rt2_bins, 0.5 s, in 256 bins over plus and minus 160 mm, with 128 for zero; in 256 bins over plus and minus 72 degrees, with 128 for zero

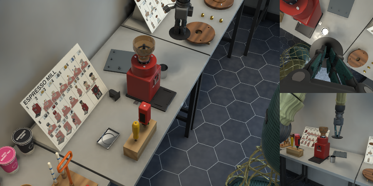R 604 -439 305, 0 -1 -100, 0 -100 1, 14. Base. Camera 485 972 1452, 14 -64 -75, -98 -21 0

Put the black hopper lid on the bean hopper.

0 172 179 191 128 128 128 235 128 128 128
